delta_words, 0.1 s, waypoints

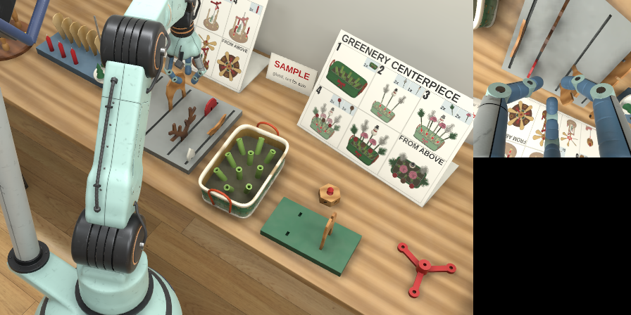R -133 990 1091, 1 100 -2, -84 2 54, 29, tips 0 -23 147, 19 11 147, -19 11 146. Base. Camera 1161, 0 78 63, 100 0 0

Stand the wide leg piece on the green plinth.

R left 42 down 15 away 51 tipaway 1 tipleft 1 open 1t500500500i500500500m500500500 B500500500
